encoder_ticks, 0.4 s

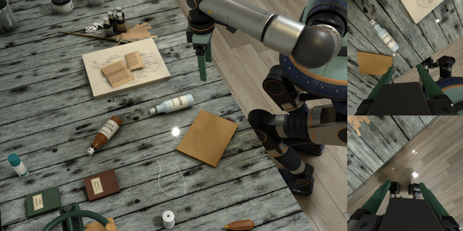R joints 115 2 -94 68 -65 97 -113, 446 29 871, 0 0 -100, 0 -100 0, 80. L joints 2 125 7 103 129 -96 27, 318 411 889, -11 -2 -99, 20 -98 0, 66. Torso joints 107. Camera 59 1125 1633, 28 -55 -79, -90 -43 -2
3359,2071,978,2823,1304,3146,758,80,2071,3467,2128,3222,3511,956,2353,66,107

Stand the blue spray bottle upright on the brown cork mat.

3359,2071,978,2823,1304,3146,758,80,1932,3482,2123,3075,3556,941,2389,66,107
